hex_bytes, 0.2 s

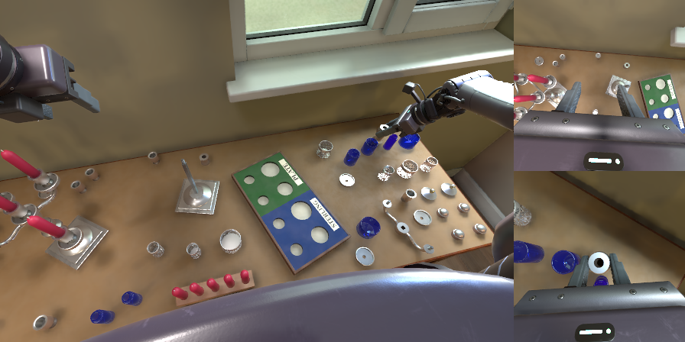R 426 601 564, -38 87 32, 65 0 76, 33. L -290 254 286, -11 87 49, 98 1 22, 58. Base. Camera 1440, 0 83 55, 100 0 0

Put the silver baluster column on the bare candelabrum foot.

8FB796699800800800C4580080080080080080077E800800800
